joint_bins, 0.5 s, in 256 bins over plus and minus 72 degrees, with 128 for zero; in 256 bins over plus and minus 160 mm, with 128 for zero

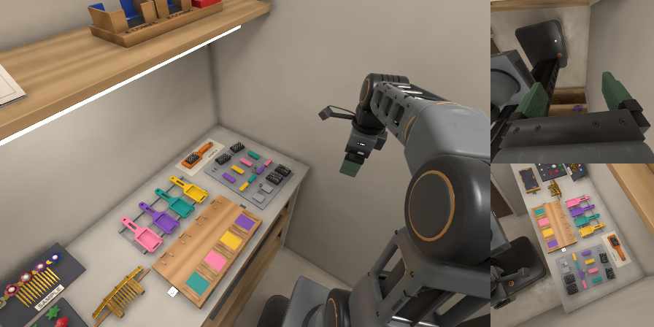R joints 74 1 107 0 72 -74, 160 -358 311, 0 0 -100, 0 -100 0, 92. Torso joints 493. Base. Camera 210 162 759, 30 -61 -73, -89 -45 1

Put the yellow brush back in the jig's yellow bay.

104 136 132 128 117 154 168 128 128 128 128
